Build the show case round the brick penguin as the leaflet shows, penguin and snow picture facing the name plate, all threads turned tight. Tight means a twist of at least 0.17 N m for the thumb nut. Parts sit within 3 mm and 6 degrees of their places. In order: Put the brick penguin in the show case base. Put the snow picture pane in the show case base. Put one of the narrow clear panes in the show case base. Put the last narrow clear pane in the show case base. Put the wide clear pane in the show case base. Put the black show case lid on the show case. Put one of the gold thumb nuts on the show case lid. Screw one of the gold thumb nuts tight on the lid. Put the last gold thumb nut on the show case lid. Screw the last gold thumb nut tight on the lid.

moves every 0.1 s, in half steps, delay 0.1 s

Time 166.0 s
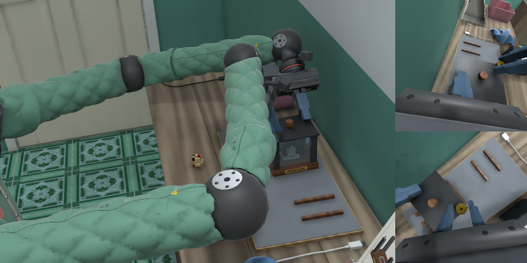C533 R535704554534593489470500405034e501655434 L556704571515564425402500481000e431698650

R494498499512500535500
R494498499509500528500
R497496498506500522500
R497496498505500512500
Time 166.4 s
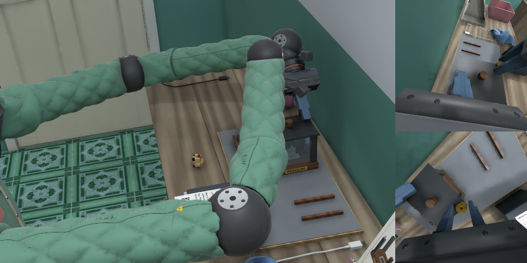C533 R534704554506600498470500405034e502662432 L556704571515564425402500481000e431698650

R498496499502500504500
hold
hold
R498498496500500500500
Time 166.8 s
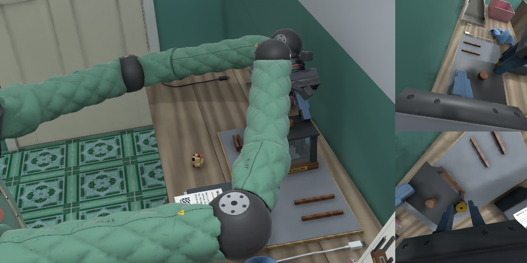C533 R533704554500600500470500405034e502664432 L556704571515564425402500481000e431698650

hold
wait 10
R498496499500454500500
R498496499500410500500
R498496499500394500500
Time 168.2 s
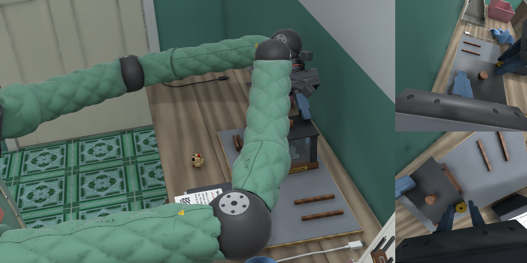C533 R534704554500600500493500400034e502664432 L556704571515564425402500481000e431698650

R499498497500394500500
R498498496500392500500
R498496496500392500500
R498496499500392500500
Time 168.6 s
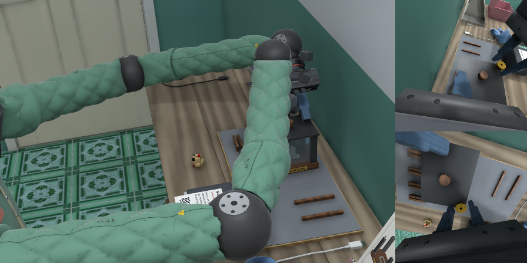C533 R533704554500600500568500426034e502664432 L556704571515564425402500481000e431698650

R498496499500394500500
R498498499500392500500
R499498497500394500500
R498496496502394501500
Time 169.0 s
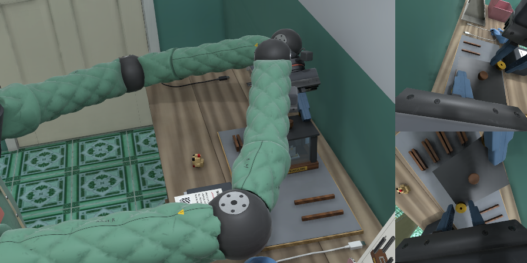C533 R534704554500600500600500498034e502664433 L556704571515564425402500481000e431698650

R497496498502392501500
R498496499500392500500
R498498499500392500500
R499496497500394500500
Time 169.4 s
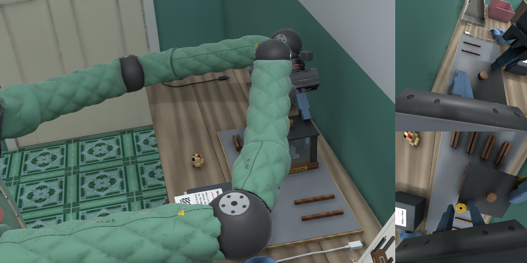C533 R534704554500600500571500570034e502664433 L556704571515564425402500481000e431698650

R499496497500392500500
R497496498500396500500
R497498498500394500500
R499498497500392500500
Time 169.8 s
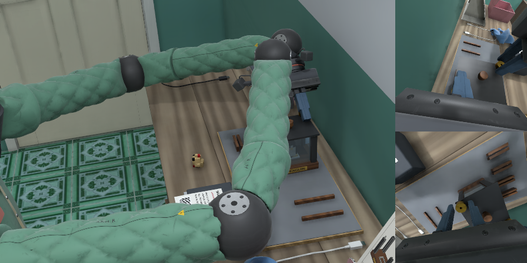C533 R533704554500600500498500600034e502664433 L556704571515564425402500481000e431698650

R499496497500392500500
R498496499500394500500
R497496498500402500500
R497498498500438500500
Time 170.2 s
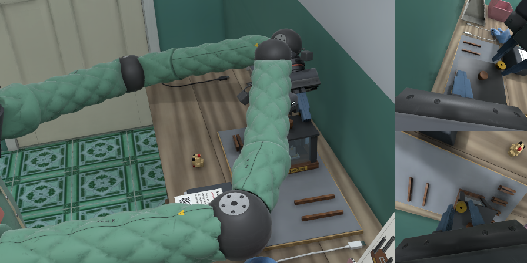C533 R534704554500600500427500568034e502664433 L556704571515564425402500481000e431698650

hold
hold
R499496497500500500484
hold
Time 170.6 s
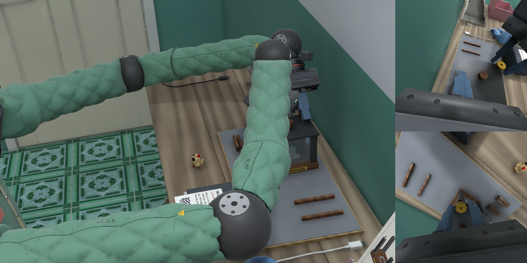C533 R533704554500600500415500553034e502664433 L556704571515564425402500481000e431698650

hold
hold
R498496499501508498500
R498496499501546498500
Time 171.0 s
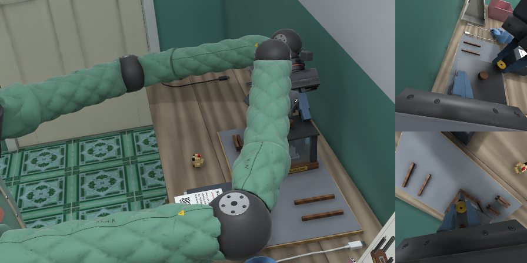C533 R533704554500600500416500554022e502664433 L556704571515564425402500481000e431698650

R498496499500586500500
R498496499500602500500
R498498499500604500500
R499498497500606500500
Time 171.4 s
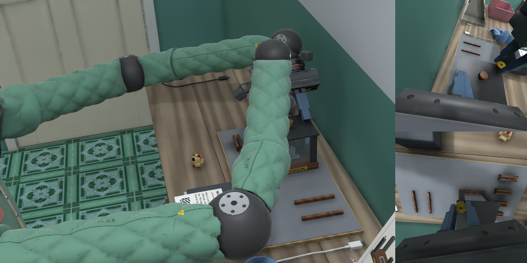C533 R533704554500600500464500593022e502664433 L556704571515564425402500481000e431698650

R499498497501608498500
R499498497501606498500
R498498499500608500500
R498498499500606500500
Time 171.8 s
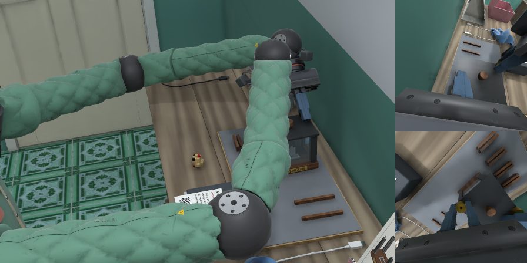C533 R533704554500600500543500590022e502664432 L556704571515564425402500481000e431698650

R498498499501606498500
R498498499501606498500
R498498499501606498500
R498498499501606498500
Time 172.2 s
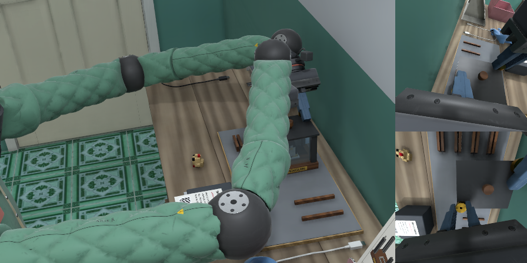C533 R533704554500600500595500532022e502663433 L556704571515564425402500481000e431698650

R498498499501608498500
R499498497501610498500e500516512
R501498498501606498500
R501498498501606498500
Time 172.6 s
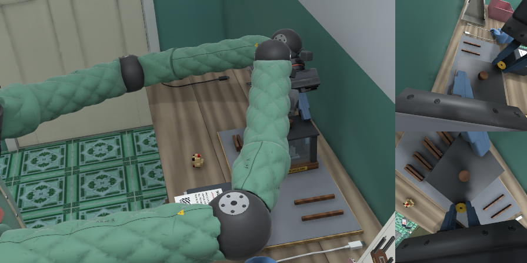C533 R533704554500600500588500453022e502664432 L556704571515564425402500481000e431698650

R498498499501606498500
R498498499501608498500
R498498499500608500500
R499498497500608500500
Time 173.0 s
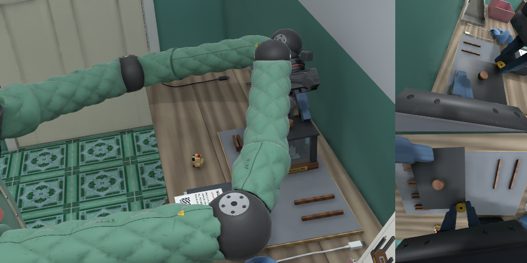C533 R533704554500600500527500404022e502664432 L556704571515564425402500481000e431698650

R499498497500606500500
R499498497500610500500
R499498497500606500500
R499498497500606500500
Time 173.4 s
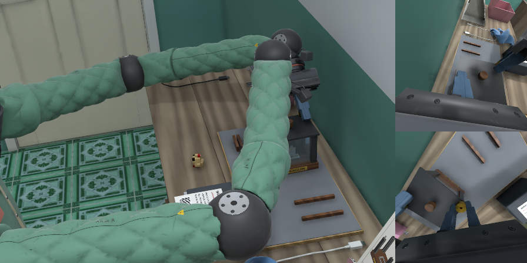C533 R533704554500600500449500414022e502664432 L556704571515564425402500481000e431698650

R499498497500608500500
R499498497500606500500
R499498497500600500500
R499498497500562500500
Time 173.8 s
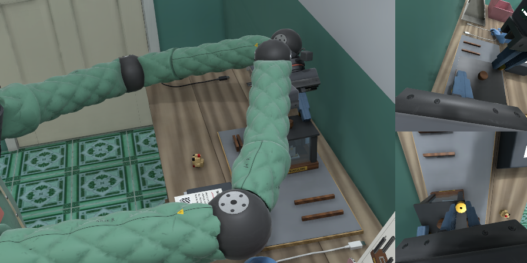C533 R533704554500600500403500477022e502663432 L556704571515564425402500481000e431698650

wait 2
R499498497500500500500
hold
R499498497500500500511
hold
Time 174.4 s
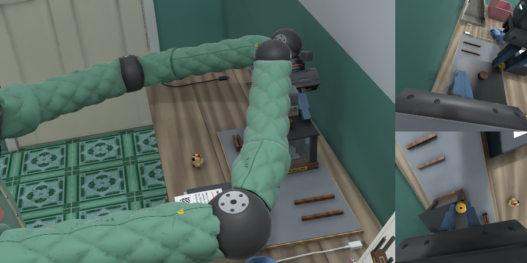C533 R533704554500600500400500495022e502663432 L556704571515564425402500481000e431698650

hold
hold
hold
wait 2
R497496498500456500500
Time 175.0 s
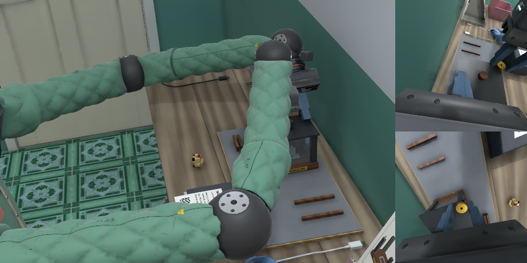C533 R534705554500600500400500495033e502663432 L556704571515564424402500481000e431698650

R497496498500412500500
R498498499501398498500
R498498499501396498500
R499496497500396500500
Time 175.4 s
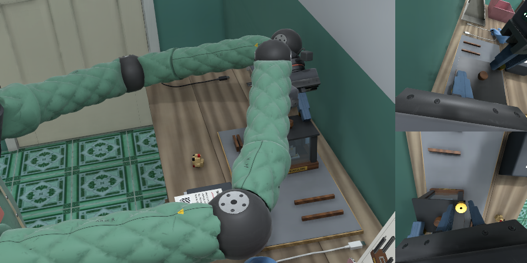C533 R533705554500600500415500447033e502663432 L556704571515564425402500481000e431698650

R498496496500396500500
R497496498500398500500
R498498499500396500500
R498498499500396500500
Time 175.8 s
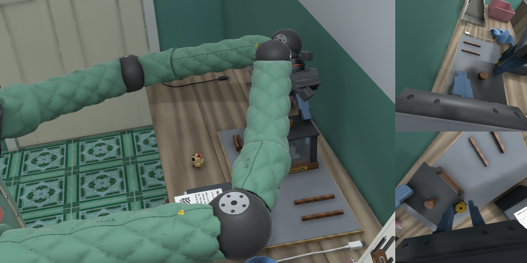C533 R533705554500600500478500403033e502664432 L556704571515564425402500481000e431698650

R499496497501396498500
R498496496501396498500
R498496496500398500500
R498498499500396500500
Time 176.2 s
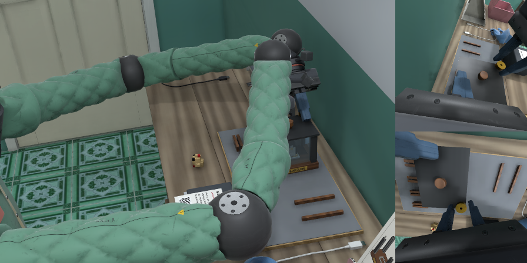C533 R533704554500600500554500416033e502664432 L556704571515564425402500481000e431698650

R498498499500398500500
R497496498500398500500
R497496498500396500500
R499496497500398500500
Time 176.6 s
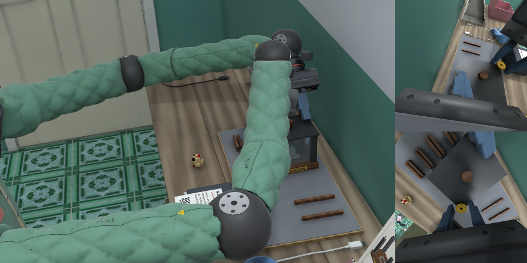C533 R533705554500600500598500479033e502664432 L556704571515564425402500481000e431698650

R499498497500396500500
R498498499500398500500
R497496498500396500500
R497496498500396500500
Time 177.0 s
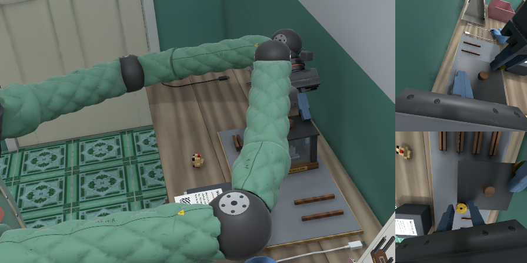C533 R533705554500600500585500553033e502664432 L556704571515564425402500481000e431698650

R499496497500396500500
R499498497500394500500
R498498499500398500500
R497496498500398500500
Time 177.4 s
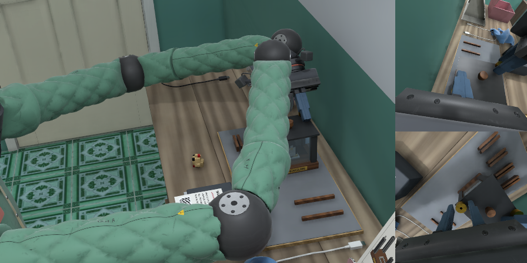C533 R533705554500600500521500598033e502664432 L556704571515564425402500481000e431698650

R497496498500396500500
R499496497500398500500
R499498497500406500500
R498498499500440500500
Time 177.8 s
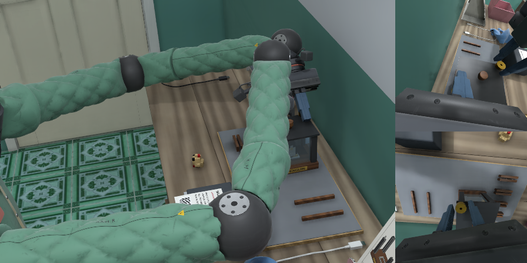C533 R533705554500600500446500584033e502664432 L556704571515564425402500481000e431698650

R497496498500478500500
hold
R499496497500500500484
hold
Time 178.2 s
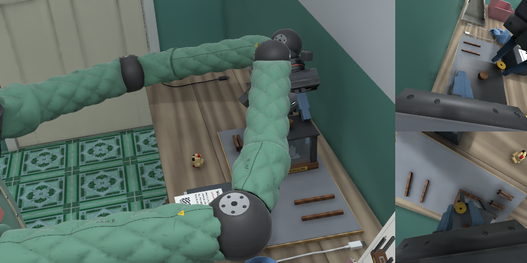C533 R533704554500600500426500567033e502664432 L556704571515564425402500481000e431698650

hold
hold
R497498498500508500500
R497498498500544500500
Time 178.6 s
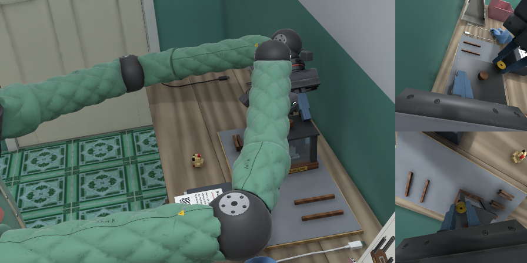C533 R533704554500600500426500567022e502664432 L556704571515564425402500481000e431698650

R497498498500584500500
R497498498500600500500
R497498498500604500500
R497498498500606500500
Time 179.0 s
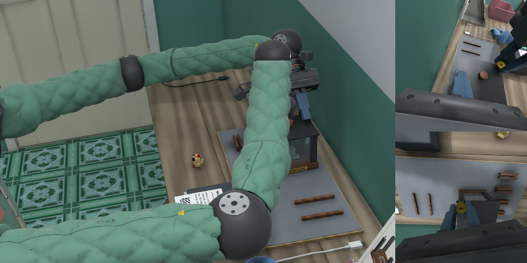C533 R533705554500600500468500595022e502664432 L556704571515564425402500481000e431698650

R497498498500606500500
R497498498500602500500e500516516
R497498498500606500500
R497498498500606500500
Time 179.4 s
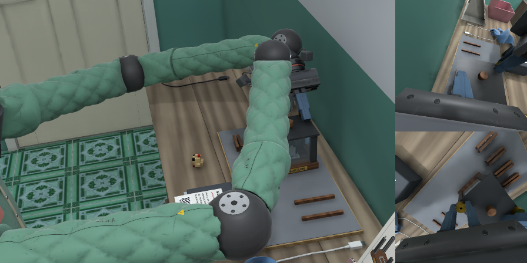C533 R533705554500600500544500590022e502664432 L556704571515564425402500481000e431698650

R497498498500604500500
R497498498500604500500
R497498498500604500500
R497498498500604500500
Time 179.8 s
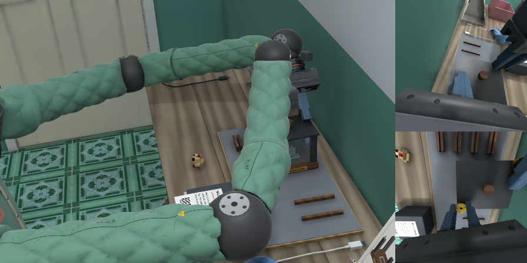C533 R533705554500600500595500531022e502664432 L556704571515564424402500481000e431698650

R497498498500606500500
R497498498500604500500
R497498498500602500500
R497498498500604500500
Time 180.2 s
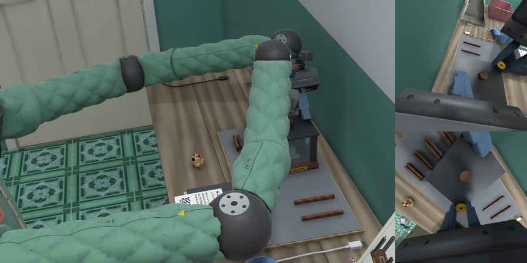C533 R533705554500600500589500455022e502664432 L556704571515564424402500481000e431698650

R497498498500606500500
R497498498500604500500
R497498498500606500500
R497498498500606500500
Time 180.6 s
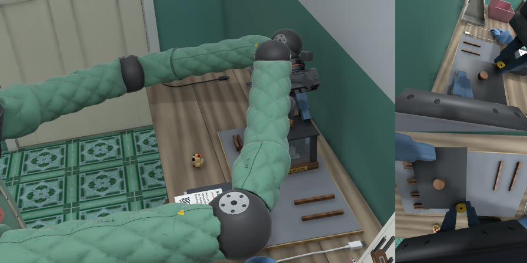C533 R533705554500600500532500405022e502664432 L556704571515564425402500481000e431698650

R497498498500606500500
R497498498500604500500
R497498498500604500500
R497498498500602500500
